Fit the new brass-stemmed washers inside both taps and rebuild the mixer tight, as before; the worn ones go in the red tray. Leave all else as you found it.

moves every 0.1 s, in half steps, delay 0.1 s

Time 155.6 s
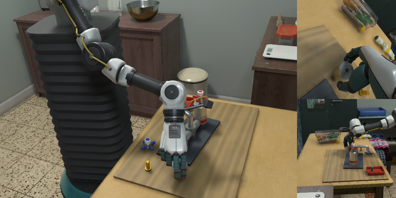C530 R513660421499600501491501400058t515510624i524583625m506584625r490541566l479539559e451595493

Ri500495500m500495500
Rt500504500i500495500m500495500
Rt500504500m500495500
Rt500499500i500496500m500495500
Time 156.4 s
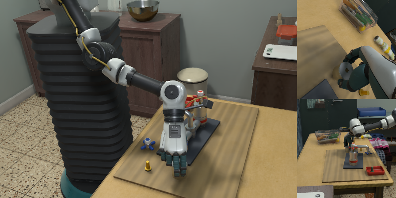C530 R513660421499600501491501400043t515517624i524575625m506575626r490541565l478539559e451595493

R498490501t500513498m500493498r500500497l501501497
R498478501t500514497i499491498m500491497r500500497l501500497
R498456501498502499500r500500497l500500498
R499434502m500491498r500500497l500500498
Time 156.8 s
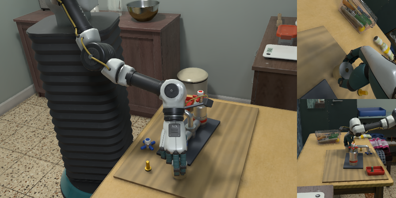C530 R513658421499600501491501400041t515518624i524574625m506574625r490541561l479539555e451595493

R499416510500504500500r500500497l500500498
R500400521500506500500
R502398542500506500500t501515498i499493499m499492498r500501498l500501498
R506406566499506502500
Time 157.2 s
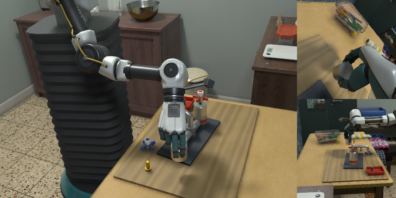C530 R513640423500600500488500401041t515518624i524573625m507574625r490541558l479539553e447595490

R507424585501508502500
R510434595502508501500r499501499l500501499
R510456588500508500500
R506486573500508500500
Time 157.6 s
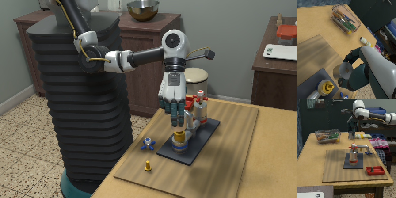C530 R515626440500600500483500401041t515518624i524573625m506574625r490542557l478541551e447598495

R503512547502508501500
R502526521502508501500
R500530506500506500500
R499532502500504500500
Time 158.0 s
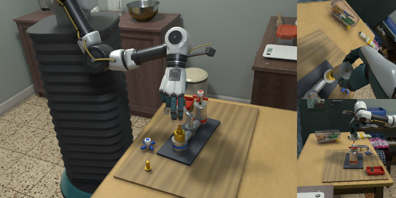C530 R516629448499600501477501403041t515518624i524573625m506574625r490542557l478541551e449601503

R497530503
R497528503500502500500
R499518504
R499506502
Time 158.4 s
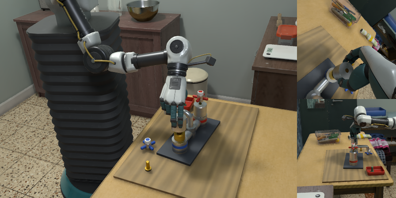C530 R515636448499600501475501403041t515518624i524573625m506574625r490542557l478541551e449601504

R499498502
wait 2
R498498501
R499502502
R500504500
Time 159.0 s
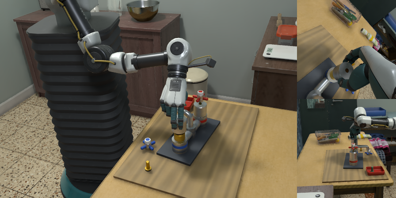C530 R516637448499600501475501403041t515518624i524573625m506574625r490542557l478541551e449602504

R499504502
R499504502
R499506502
R499506502
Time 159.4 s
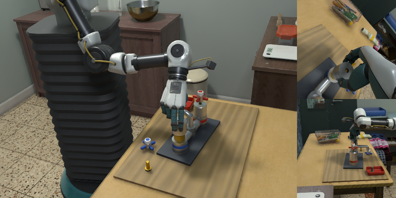C530 R516639448499600501475501403041t515518624i524573625m506574625r490542557l478541551e449602505

R498506501
R498506501
R498506501
R499504504
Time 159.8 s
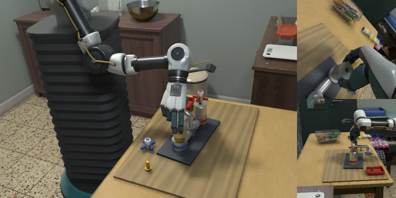C530 R516642448499600501475501403041t515518624i524573625m506574625r490542557l478541551e449602505

R499504504
R498506501
R498506501t500516497m501493498r500501499l500501500
R498506501
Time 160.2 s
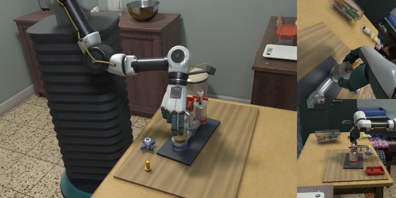C530 R516644448499600501475501403041t515518624i524573625m506574625r490542557l478541551e449602506

R499506502
R499504502
R499502502
R499500502
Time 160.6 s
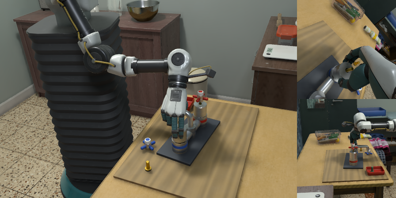C530 R516646448499600501475501403041t514518624i524573625m507574625r490543556l478542551e449602506

hold
R497498503
hold
hold
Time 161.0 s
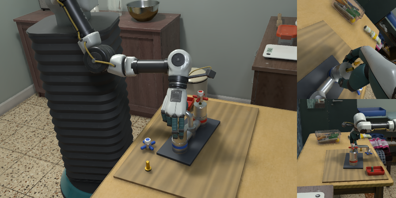C530 R516646448499600501475501403041t514518624i524573625m507574625r490543556l478542551e449602506

Rt501511498i499494499m500494499
Rt500504500i500498500m500498500
R499496502t500499500i500501500m500501500
R499494502t500497500i500503500m500503500
R499484502t500496500i500505500m500505500
R498472501t500492500i500509500m500508500r500498503l501498503
R495454503t501495500i500507500r500498506l500499503
